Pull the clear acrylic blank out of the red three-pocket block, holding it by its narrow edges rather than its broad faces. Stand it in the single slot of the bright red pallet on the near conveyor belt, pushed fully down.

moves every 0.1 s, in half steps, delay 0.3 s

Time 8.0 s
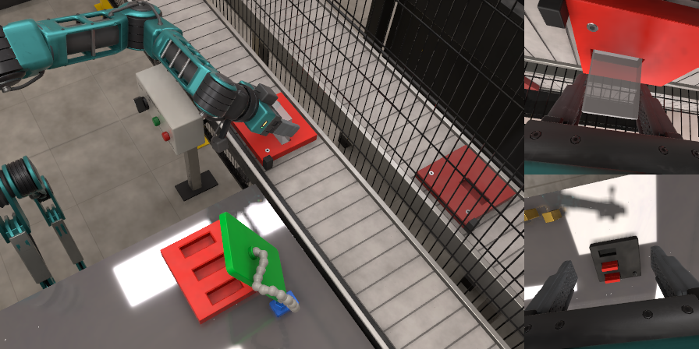C555 R400670296500600500584500555094e330632285 L518707426559571539445500584061e442681463

hold
hold
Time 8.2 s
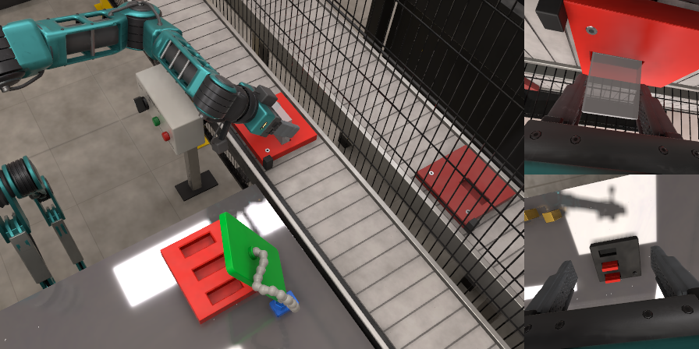C555 R400670296500600500584500555094e330632285 L518707426559570539445500584061e442681463

L500508500500500500515
hold
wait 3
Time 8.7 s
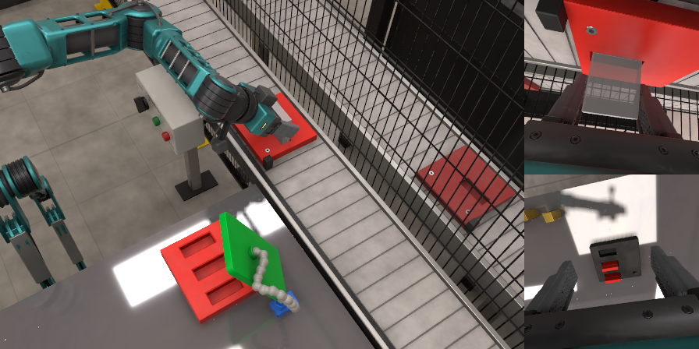C555 R400670296500600500584500555094e330632284 L518707426560570539445500584061e442681463

hold
L492492494
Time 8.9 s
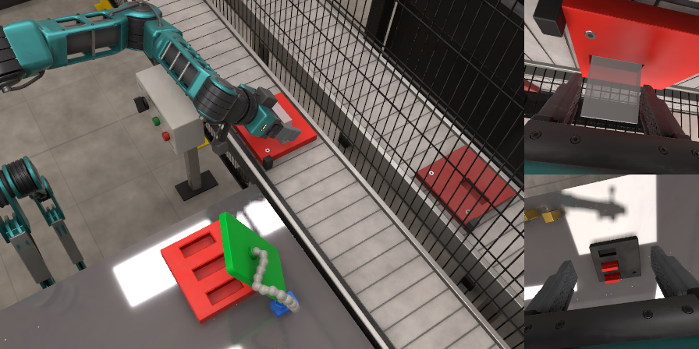C555 R400670296500600500584500555094e330632285 L518708426559570539445500584076e442681463

L479474485
L464456477e508482500
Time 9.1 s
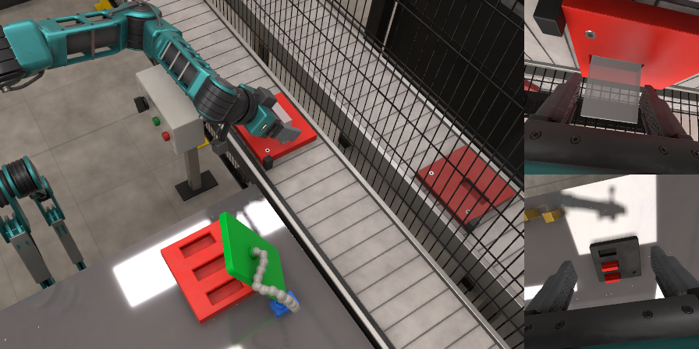C555 R400670296500600500584500555094e330632285 L518708426559570539445500584076e442681463

L454442470e515468500
L451440467
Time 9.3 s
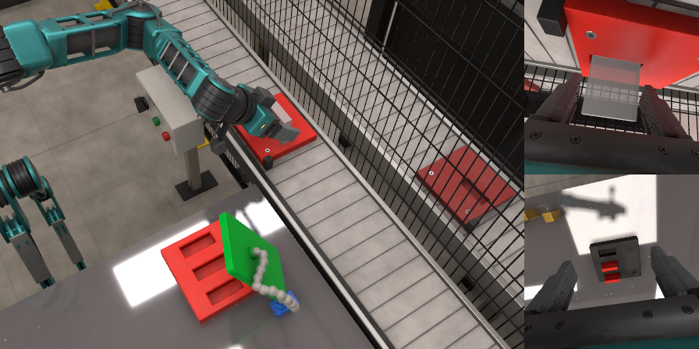C555 R400670296500600500584500555094e330632285 L515706424559570539445500584076e442681463

L456448469
L469462480
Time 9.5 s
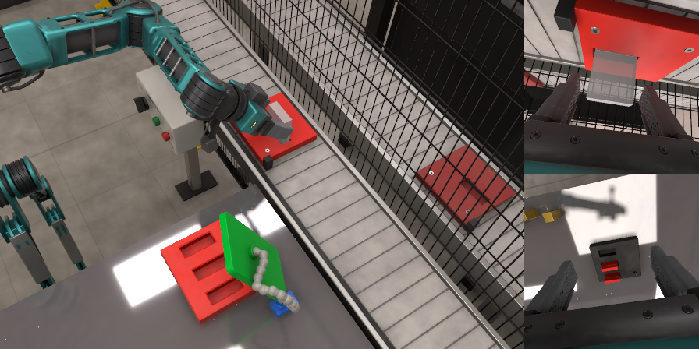C555 R400670296500600500584500555094e330632285 L512701422560570539445500584076e443680463

L485484492
hold
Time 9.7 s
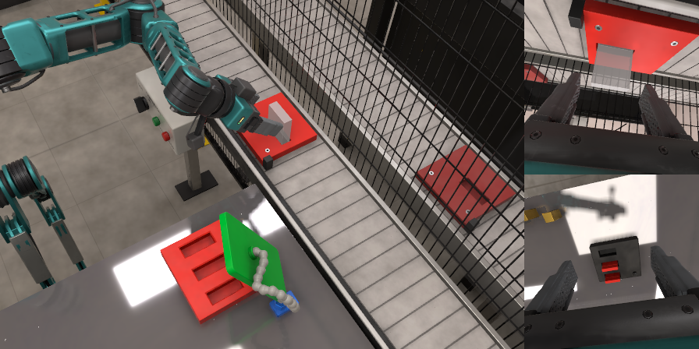C555 R400670296500600500584500555094e330632285 L505694418560570539446500584076e445676462

hold
hold
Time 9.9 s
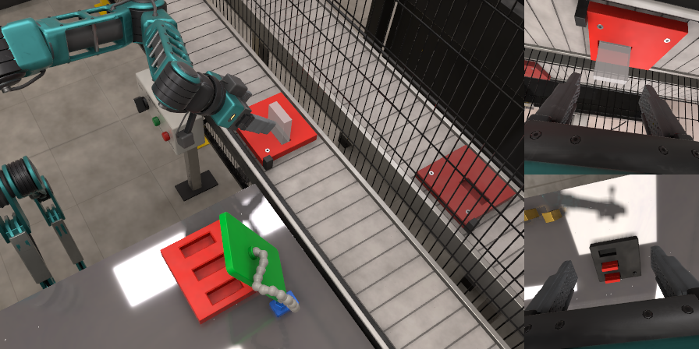C555 R400670296500600500584500555094e330632285 L503691417560570539445500584076e446675461

hold
hold
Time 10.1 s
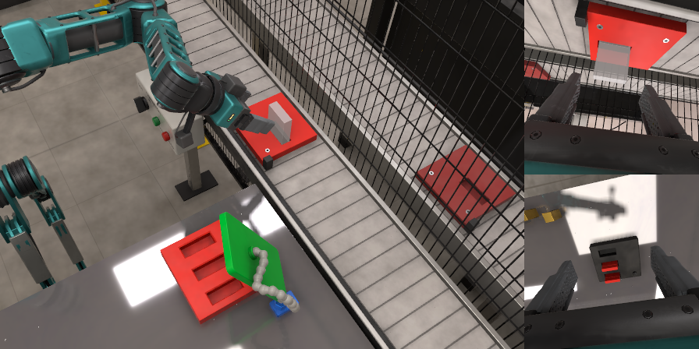C555 R400670296500600500584500555094e330632285 L503692417559570539445500584076e446675461

hold
hold
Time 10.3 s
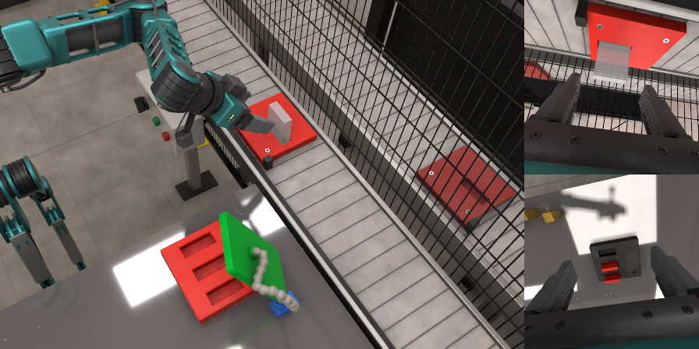C555 R400670296500600500584500555094e330632285 L503692417559570539445500584076e446675461

hold
hold
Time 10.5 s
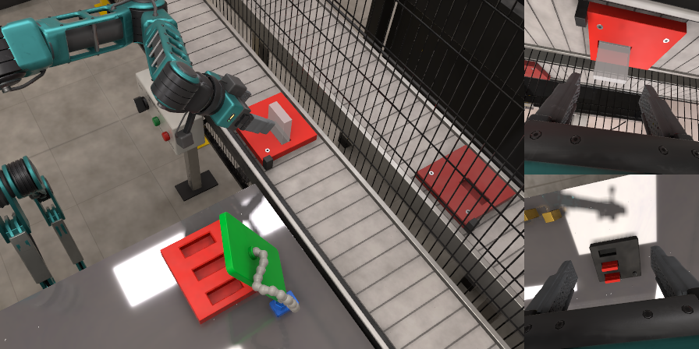C555 R400670296500600500584500555094e330632285 L504692417559570539445500584076e446675461

hold
hold
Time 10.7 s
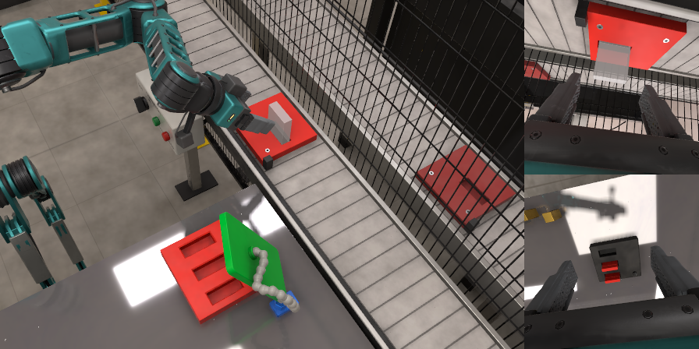C555 R400670296500600500584500555094e330632285 L504692417559570539445500584076e446675461

done
